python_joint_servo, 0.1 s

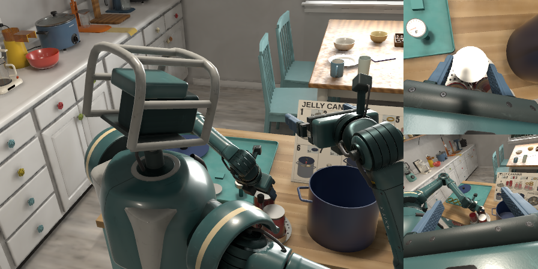R joints 67 64 6 124 -57 78 11, 291 -205 1454, 45 86 -24, 89 -46 1, 110. L joints 89 33 -109 117 -132 80 107, 466 122 985, 52 12 -85, 23 -97 0, 65. Torso joints 489. Base. Camera -344 -677 1876, 51 69 -51, 78 -63 -8
right.servo_j([1.169, 1.112, 0.111, 2.170, -1.003, 1.370, 0.198])
right.gripper.move(0.110)
left.servo_j([1.555, 0.571, -1.906, 2.048, -2.303, 1.404, 1.872])
left.gripper.move(0.065)
torso.move(0.489)
base.move(0.000, 0.000, 0.000)

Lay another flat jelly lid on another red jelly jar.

left.servo_j([1.554, 0.566, -1.909, 2.047, -2.308, 1.410, 1.875])
left.gripper.move(0.080)
